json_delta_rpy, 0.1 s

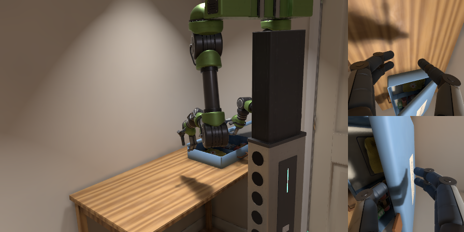R 458 -237 215, 80 15 -58, 58 11 81, 30, tips 0 -24 145, 12 23 147, -12 23 147. L 404 112 202, 27 -4 -96, 96 6 27, 47, tips 0 32 146, 12 -31 147, -12 -31 147. Base. Camera -940 1065 782, 81 -53 -24, -56 -83 -5

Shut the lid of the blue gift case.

{"right": {"position": {"x": -4.6, "y": -0.7, "z": -8.8}, "rotation": {"roll": -0.1, "pitch": 0.2, "yaw": 0.0}, "grip": 0.24, "thumb": {"thumb_x": 0.0, "thumb_y": -1.0, "thumb_z": 0.3}}}
